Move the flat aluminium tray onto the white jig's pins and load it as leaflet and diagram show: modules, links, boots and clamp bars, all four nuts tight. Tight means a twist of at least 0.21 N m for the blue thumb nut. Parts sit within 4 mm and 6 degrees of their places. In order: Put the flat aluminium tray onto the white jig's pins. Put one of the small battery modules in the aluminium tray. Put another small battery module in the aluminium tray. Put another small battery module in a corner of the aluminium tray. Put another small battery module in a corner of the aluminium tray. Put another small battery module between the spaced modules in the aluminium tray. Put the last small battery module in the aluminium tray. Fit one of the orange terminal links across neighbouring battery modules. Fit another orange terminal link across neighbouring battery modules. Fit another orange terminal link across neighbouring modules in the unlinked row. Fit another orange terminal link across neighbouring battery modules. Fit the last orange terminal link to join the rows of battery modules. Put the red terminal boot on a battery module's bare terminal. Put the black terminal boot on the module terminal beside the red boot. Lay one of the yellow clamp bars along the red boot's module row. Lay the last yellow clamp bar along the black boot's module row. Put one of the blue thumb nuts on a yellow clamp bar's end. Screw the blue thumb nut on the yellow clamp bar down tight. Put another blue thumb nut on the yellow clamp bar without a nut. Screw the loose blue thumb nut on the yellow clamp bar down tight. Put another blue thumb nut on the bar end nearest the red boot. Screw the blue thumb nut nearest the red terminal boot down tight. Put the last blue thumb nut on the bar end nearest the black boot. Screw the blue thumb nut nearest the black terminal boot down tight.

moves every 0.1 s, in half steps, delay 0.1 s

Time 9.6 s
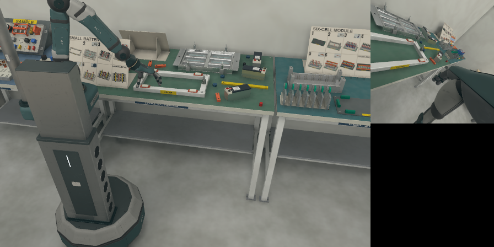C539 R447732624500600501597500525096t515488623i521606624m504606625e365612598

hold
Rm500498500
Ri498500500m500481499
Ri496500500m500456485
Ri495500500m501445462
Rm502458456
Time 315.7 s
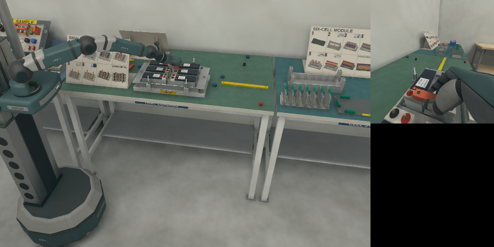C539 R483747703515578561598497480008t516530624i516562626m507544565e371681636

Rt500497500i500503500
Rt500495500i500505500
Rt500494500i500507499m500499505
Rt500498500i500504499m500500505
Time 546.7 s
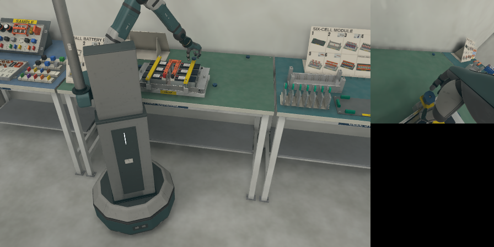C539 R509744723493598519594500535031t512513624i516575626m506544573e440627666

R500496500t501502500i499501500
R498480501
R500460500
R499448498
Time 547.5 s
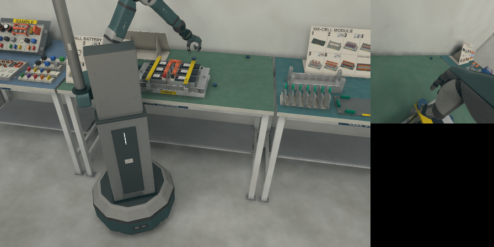C539 R509730723493598519594500535026t515519624i515575626m506544574e433622661

hold
hold
R500500500
B496500495
B490500487
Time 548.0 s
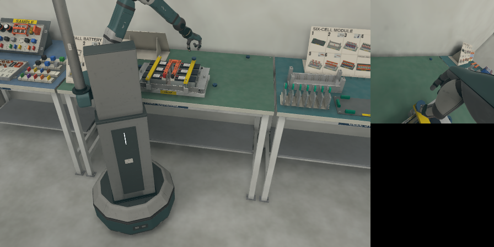C539 R509729723493598519594500535026t515519624i515575626m506544574e432622661

B483500477
B476501468
B469501459
R501500497 B463502452
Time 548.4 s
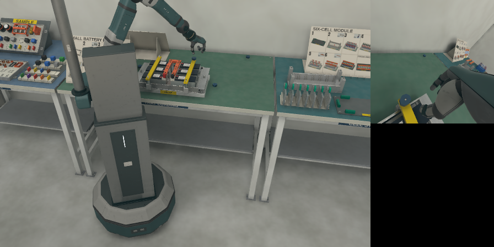C539 R517729710494598519596500529026t515519624i515575626m506544574e436622652

B458502444
B453503438
R499498498500500500500 B448503432
B445504428
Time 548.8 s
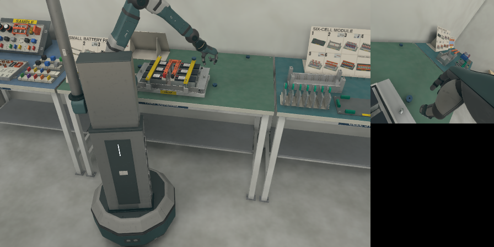C539 R536729665498598520600500510026t515519624i515575626m506544574e446622620

B442504425
R500500500 B440504423
B439505421
B439505419
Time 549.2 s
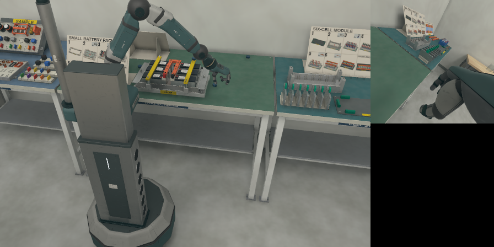C539 R546729608503598520599500487026t515519624i515575626m506544574e448622584

B440505422
B441504424
B443504428
B446504430
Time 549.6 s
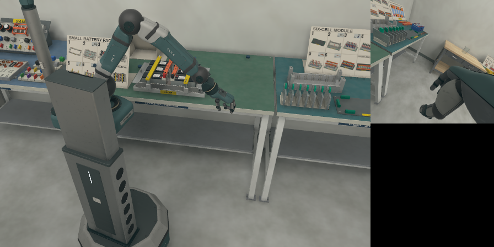C539 R543729555507598519594500466026t515519624i515575626m506544574e444622557

B450504434
R499500502 B455503442
B461503450
B466502457
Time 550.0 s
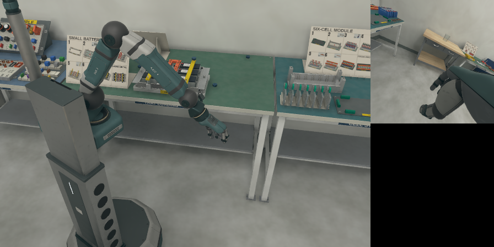C539 R530729505511598517585500447026t515519624i515575626m506544574e434622528

B472502465
R499500502 B479501474
B486501482
R503500505 B493501490
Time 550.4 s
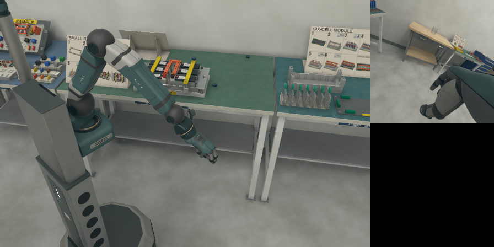C539 R519729479513598516579500438026t515519624i515575626m506544574e425622513

hold
hold
hold
hold
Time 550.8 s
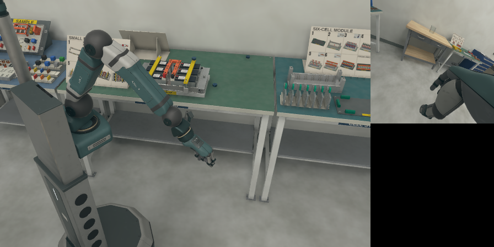C539 R517729477513598516578500437026t515519624i515575626m506544574e424622511

hold
hold
hold
B501500500
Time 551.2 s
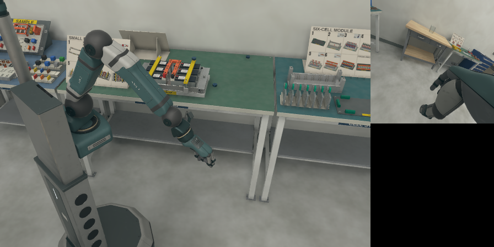C539 R517729476513598516578500437026t515519624i515575626m506544574e424622511

B504500500
B510500499
B518500496
B525500493
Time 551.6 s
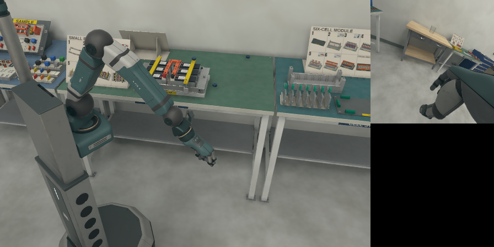C539 R519729479513598516578500437026t515519624i515575626m506544574e427622514

B531499490
B538499488
B544499489
B549499490
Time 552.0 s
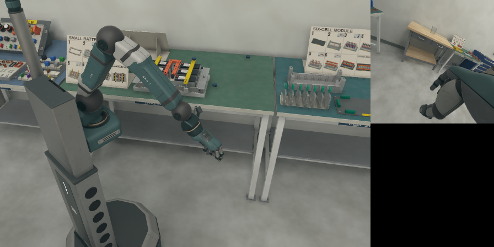C539 R529729487513598516577500436026t515519624i515575626m506544574e438622525

B554499489
B559499489
B563498489
B566498489
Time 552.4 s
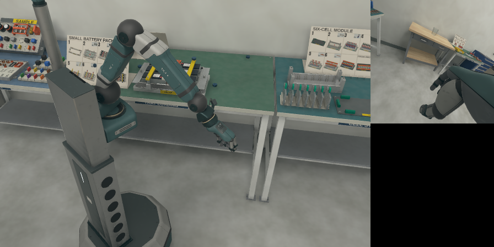C539 R543729499513598515576500434026t515519624i515575626m506544574e451622537

B569498491
B571498492
B572499492
B572499492
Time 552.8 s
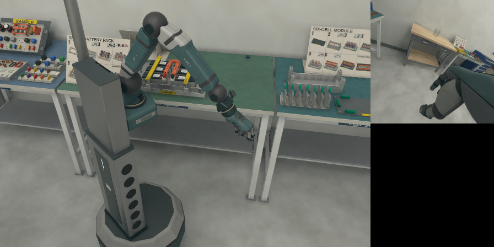C539 R563729515514598515573500432026t515519624i515575626m506544574e473622556

B571499491
B570499491
B569499492
B567499492
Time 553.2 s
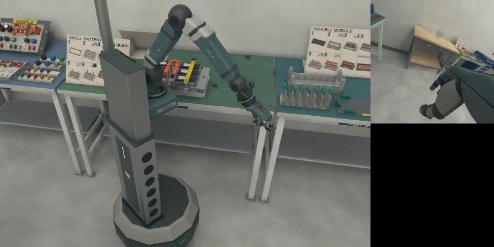C539 R588729534514598514571500430026t515519624i515575626m506544574e502622579

B563499493
B560499493
B555499493
B550499494
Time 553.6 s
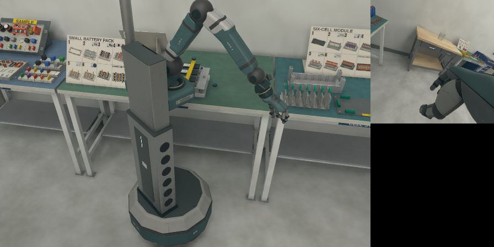C539 R606729546515598514569500428026t515519624i515575626m506544574e517622592

B545499496
B539499497
B533499497
B526499498
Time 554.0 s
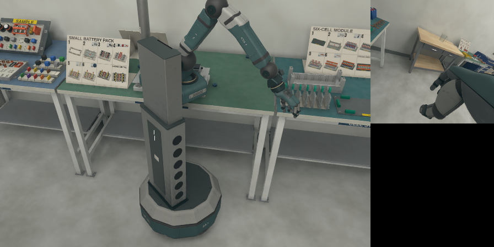C539 R622729557515598514568500427026t515519624i515575626m506544574e535622605

B519499499
B512500500
B505500500
hold
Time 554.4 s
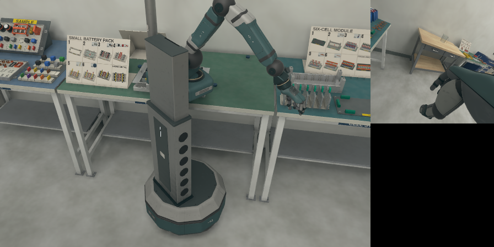C539 R627729561515598514568500426026t515519624i515575626m506544574e540622609

hold
hold
hold
hold
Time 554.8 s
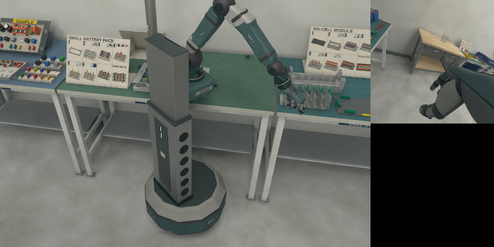C539 R627729561515598514568500426026t515519624i515575626m506544574e540622608

hold
hold
hold
R502502532500494500500
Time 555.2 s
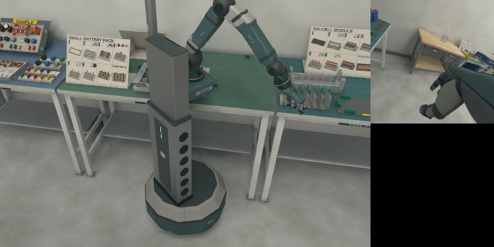C539 R627729560515598514568500426026t515519624i515575626m506544574e540622608

R504502564500488500500
R504502590498482500500
R506502605498478500500
R507504611500476502500
